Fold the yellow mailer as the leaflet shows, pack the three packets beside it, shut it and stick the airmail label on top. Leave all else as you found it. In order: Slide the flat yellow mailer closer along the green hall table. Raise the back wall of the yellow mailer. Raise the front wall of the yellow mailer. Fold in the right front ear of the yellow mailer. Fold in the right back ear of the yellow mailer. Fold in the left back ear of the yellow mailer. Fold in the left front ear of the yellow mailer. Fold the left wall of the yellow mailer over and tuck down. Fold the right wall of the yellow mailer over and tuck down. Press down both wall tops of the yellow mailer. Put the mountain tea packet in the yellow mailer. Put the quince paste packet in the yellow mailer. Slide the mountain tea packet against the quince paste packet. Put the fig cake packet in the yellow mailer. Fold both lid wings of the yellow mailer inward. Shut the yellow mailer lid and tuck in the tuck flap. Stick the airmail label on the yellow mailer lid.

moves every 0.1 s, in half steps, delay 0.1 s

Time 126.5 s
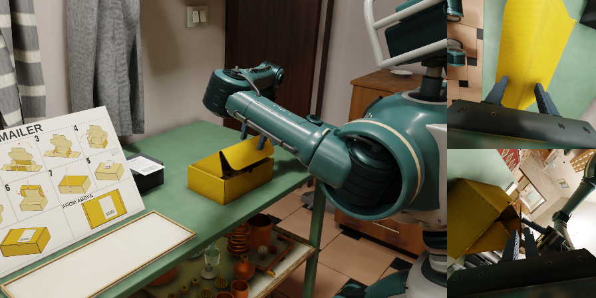C522 R541613552433500426564448443010e646628564 L523611541483597515426478564054e504553463

R463534595476530443500
R437546603470538426497e468446543
R419552591469540421500
R410556575471540424495
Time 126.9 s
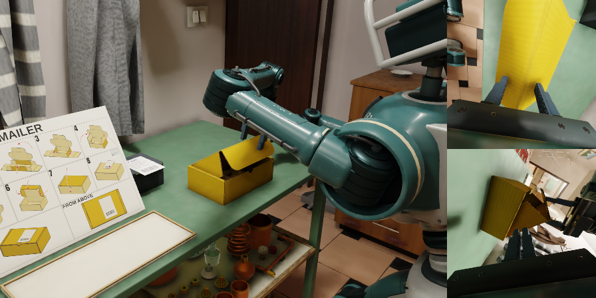C522 R535620573423518439525420445004e643619571 L523611541483597515426478564054e504553463

R403558556474540428500
R400554535477532435500
R408534492486506455500
R422512450494480475500
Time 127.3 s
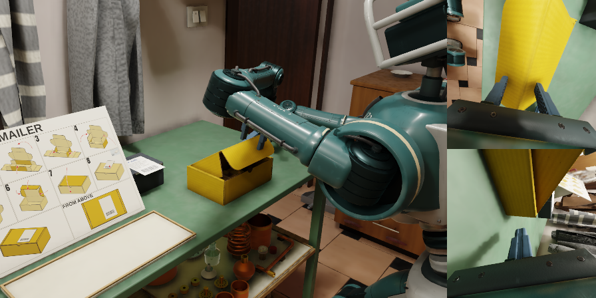C522 R515632586426548453465413466000e621609574 L523611541483597515426477564054e504553463

R436502426500468490500
R451500422500468498500
R480500440502478500500
R507498459502490500500
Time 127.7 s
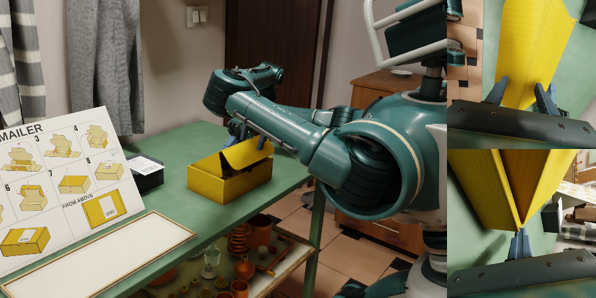C522 R500633573442554439463416461000e596600566 L523611541483597515426477564054e504553463

R520502477
R515500484e532512516
R508500489
R503500492
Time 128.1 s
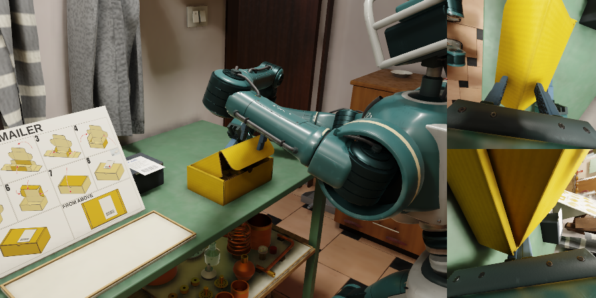C522 R503633566445554437465416459000e601604568 L523612540483597515426478564055e504553463

hold
hold
L495502505503500505496
L493506507507502507493
